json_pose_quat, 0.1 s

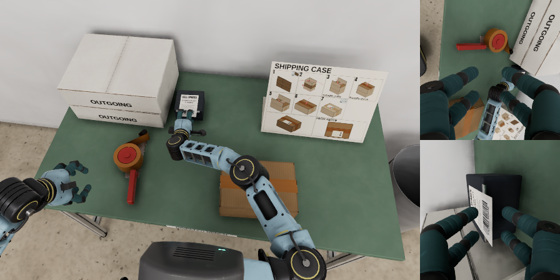R 730 -47 80, 87 -24 -42, -41 11 -91, 29, tips 18 -22 131, 19 23 131, -19 23 131, -19 -23 131. L 396 271 342, 50 -20 -84, 86 0 51, 28, tips 19 22 131, 19 -22 131, -19 -23 131, -19 22 131. Base. Camera 32 -36 1062, 50 -7 -86, -19 -98 -2
{"right": {"position": [0.730, -0.047, 0.080], "rotation": [0.324, -0.512, 0.671, -0.428], "gripper": 0.029, "thumb": [0.018, -0.022, 0.131], "index": [0.019, 0.023, 0.131], "middle": [-0.019, 0.023, 0.131], "ring": [-0.019, -0.023, 0.131]}, "left": {"position": [0.396, 0.271, 0.342], "rotation": [0.254, 0.698, 0.659, 0.118], "gripper": 0.028, "thumb": [0.019, 0.022, 0.131], "index": [0.019, -0.022, 0.131], "middle": [-0.019, -0.023, 0.131], "ring": [-0.019, 0.022, 0.131]}, "base": [0.000, 0.000, 0.000]}

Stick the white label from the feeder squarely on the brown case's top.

{"right": {"position": [0.740, -0.050, 0.078], "rotation": [0.326, -0.512, 0.670, -0.427]}, "left": {"position": [0.396, 0.272, 0.342]}}
